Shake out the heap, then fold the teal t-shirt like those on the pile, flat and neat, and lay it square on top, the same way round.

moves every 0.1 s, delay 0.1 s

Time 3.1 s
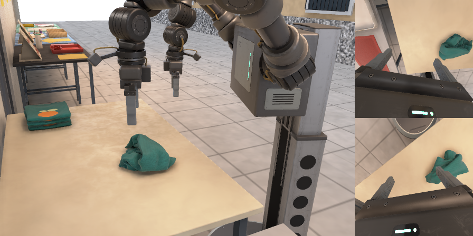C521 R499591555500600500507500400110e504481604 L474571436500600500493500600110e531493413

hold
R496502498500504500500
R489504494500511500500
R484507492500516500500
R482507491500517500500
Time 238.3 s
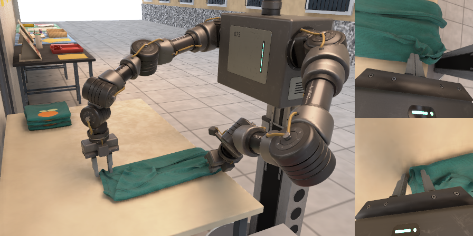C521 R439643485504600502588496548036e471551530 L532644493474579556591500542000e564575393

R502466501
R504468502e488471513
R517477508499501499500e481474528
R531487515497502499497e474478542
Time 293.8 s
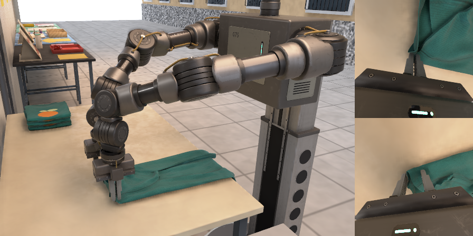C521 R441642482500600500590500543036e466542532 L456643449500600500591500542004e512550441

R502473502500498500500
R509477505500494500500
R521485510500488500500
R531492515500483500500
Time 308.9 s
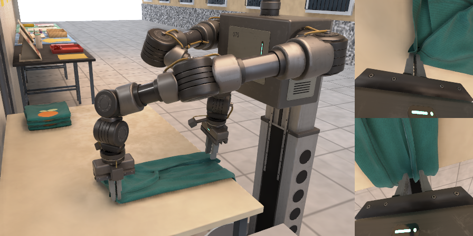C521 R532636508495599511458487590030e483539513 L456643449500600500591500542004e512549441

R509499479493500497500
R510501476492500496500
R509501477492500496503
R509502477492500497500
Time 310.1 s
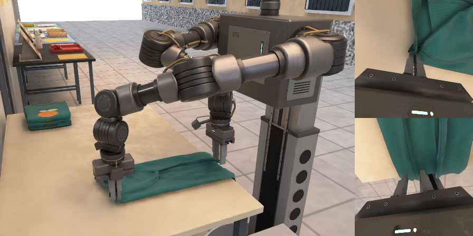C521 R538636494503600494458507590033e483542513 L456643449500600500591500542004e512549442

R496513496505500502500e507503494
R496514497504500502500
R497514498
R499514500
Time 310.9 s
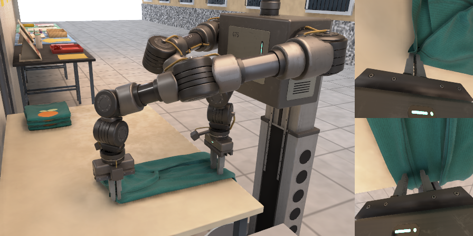C521 R536644492500600500458500591033e486547512 L456643449500600500591500542004e512549442

hold
hold
hold
hold
hold
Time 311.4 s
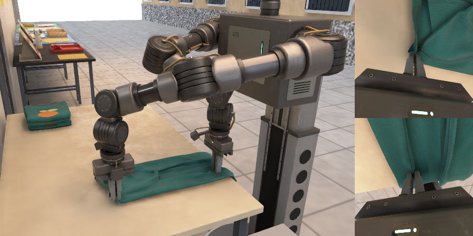C521 R536644492500600500458500591002e486547512 L456643449500600500591500542004e512549442

hold
hold
R500495502
R499491503
R498488503
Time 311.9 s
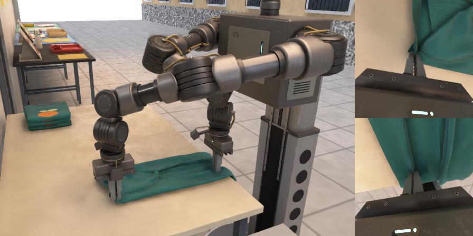C521 R536643493500600500458500591002e486545512 L456643449500600500591500542004e512549442

R498489503
R497493505496500498500
R497497507492500496500
R497498509489500495500
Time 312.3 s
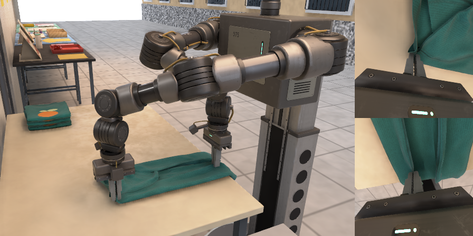C521 R535640495503600495458506590002e481544515 L456643449500600500591500542004e512549442

R497499508488500495500
R497501506488500494500
R499504504487500494500
R500505503487500494500
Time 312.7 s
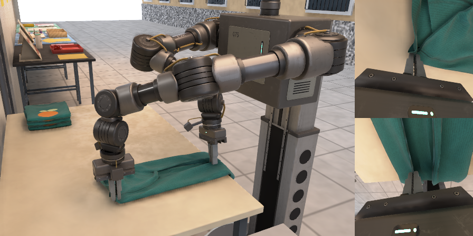C521 R534640497510597478459524588002e471549526 L456643449500600500591500542004e512549442

R500505503486500493500
R499505503486500493500
R499504503487500494500
R500503502491500497500
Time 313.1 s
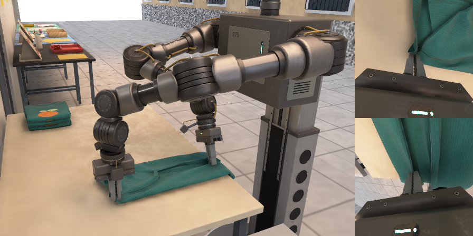C521 R534642498519590461462544582002e462562545 L456643449500600500591500542004e512549441

R500501501
hold
hold
hold
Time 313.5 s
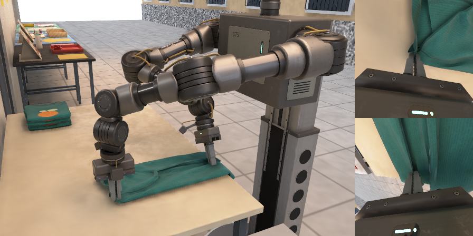C521 R534642498519588457462547580002e461565549 L456643449500600500591500542004e512549442

hold
R500500500500500500520
hold
hold
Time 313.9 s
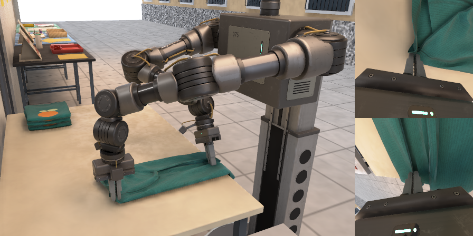C521 R534642498519588457462547580011e461565549 L456643449500600500591500542004e512549442

hold
R499498501501501500508
R496485505505502501500
R491471510510503502503e504442466
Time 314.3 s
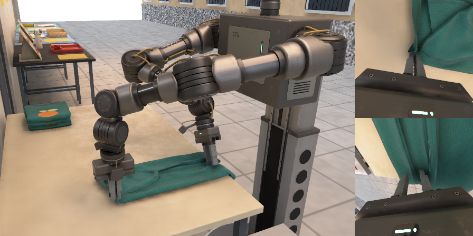C521 R533640499519589459463545582030e461562546 L456643449500600500591500542004e512549442

R478472507511508502500
R466483502510514501504
R459491498509517499500
R456493498508518498503
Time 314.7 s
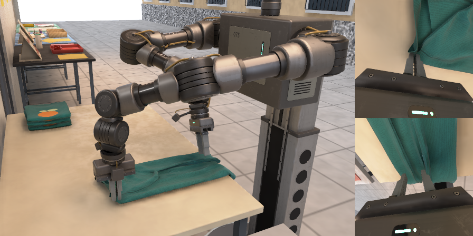C521 R521632501512595470477532592037e460543543 L456643449500600500591500542004e512550441

R458493497507517498500
R459492497508517499503
R459492496508517499500
R459492497508517499504e496482511
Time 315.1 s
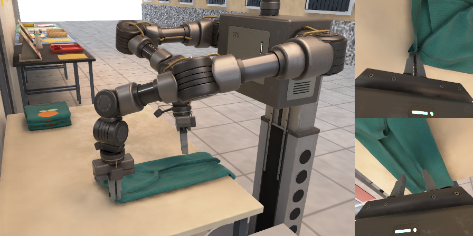C521 R504629499508597478501522598043e456536550 L456643449500600500591500542004e512549442

R459493497507517499500e498484508
R458493497507517499503e499485506
R459493497507517499500
R459493497507518499500
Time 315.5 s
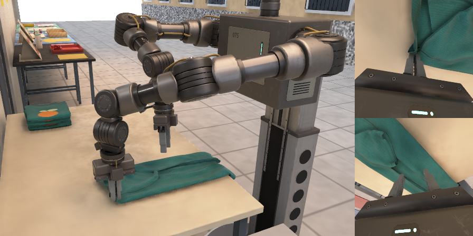C521 R487626498505599487525512596050e455530554 L456643449500600500591500542004e512549441

R462498494506518499500
R463503490505518500500
R464507487504518500500
R464508486503518500500
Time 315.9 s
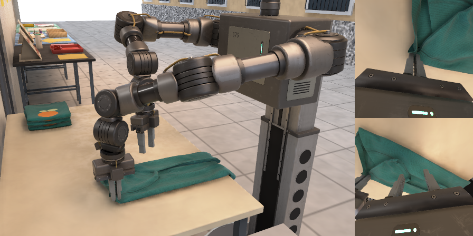C521 R472627494504600493549504587050e456530552 L456643449500600500591500542004e512550441

R465508486503518500500
R465508486503518500500
R464507486503519500500
R464507487503519500500
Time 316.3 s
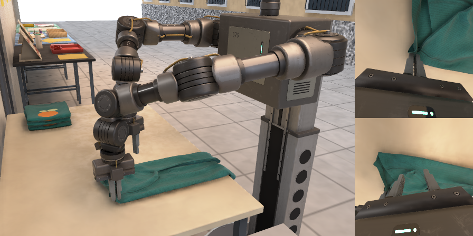C521 R457630488503600497570500572050e458535546 L456643449500600500591500542004e512550441

R465508487503518500500
R464508486503518500500
R464508486503518500500
R466508487504518500500e532517455
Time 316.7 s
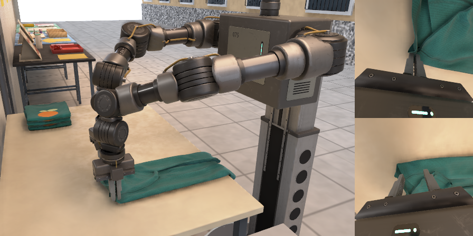C521 R443633483504600500586496552050e465540534 L456643449500600500591500542004e512550441

R477504491502512500500e524513466
R490499494e512507485
R497499500500501501500e502501498
hold
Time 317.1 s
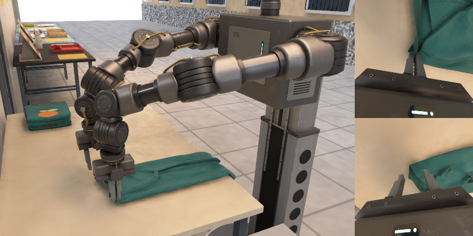C521 R437634480504600502591495542050e471544525 L456643449500600500591500542004e512550441

hold
R500500499
hold
hold
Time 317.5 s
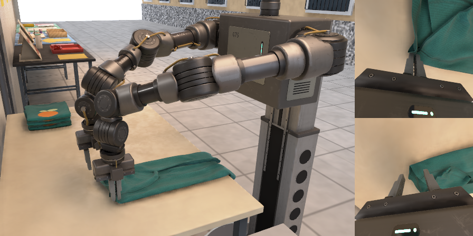C521 R437634480504600502591495542050e471544525 L456643449500600500591500542004e512550441

hold
Re498495501
hold
R500503500
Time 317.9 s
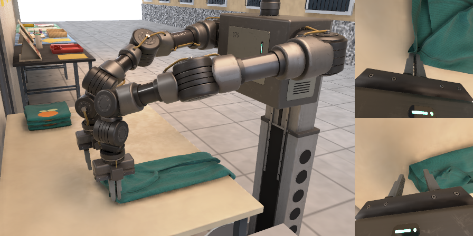C521 R437634480504600502591496542050e471543526 L456643449500600500591500542004e512549441

R501508500
R501512500
R500513499
R500514499
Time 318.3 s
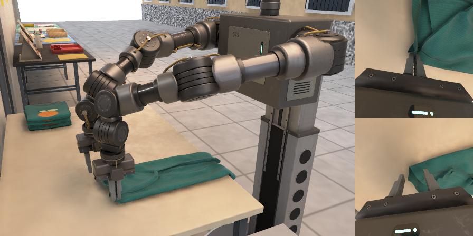C521 R437638480504600502591495542050e472546525 L456643449500600500591500542004e512550441

R500514499
R500514499
R501515500
R500512500
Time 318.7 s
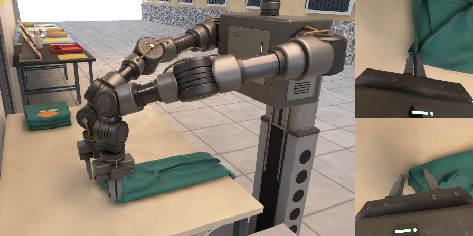C521 R437644480504600502591495542050e475552523 L456643449500600500591500542004e512550441

R500507500
hold
hold
hold
R501502501500500500488
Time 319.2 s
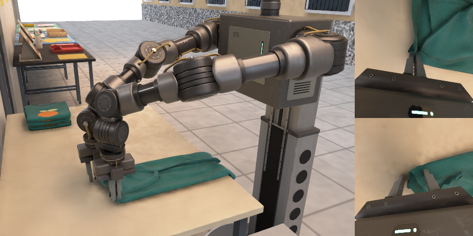C521 R437645480504600502591495542050e476553522 L456643449500600500591500542004e512550441

R503502502500500500476
R505502502
R506502502500500500466
R505502502
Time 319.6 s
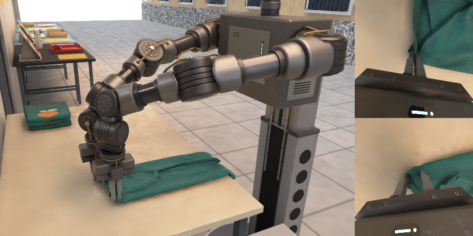C521 R439645481505600502591495542019e474551524 L456643449500600500591500542004e512550441

R504503503499500501490
R505503502499500501493
R505503502500500500495
hold
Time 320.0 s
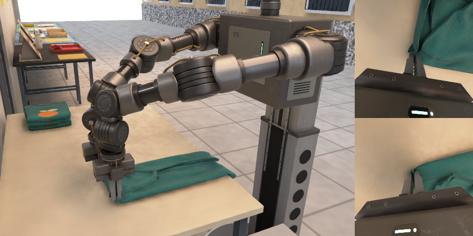C521 R441645482504600502591496542004e471549527 L456643449500600500591500542004e512550441

R502503501
hold
hold
R501503501500500500490
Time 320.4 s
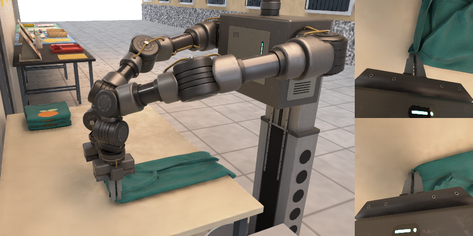C521 R441645482504600502591496542004e470549527 L456643449500600500591500542004e512550441

hold
hold
R500498501499500502500
R500494501498500503500
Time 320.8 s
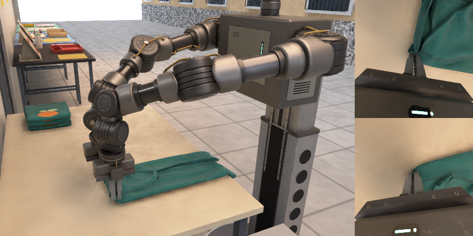C521 R441645482503600501591497542004e469549529 L456643449500600500591500542004e512550441

R500494501498500503500
R500496500
hold
hold
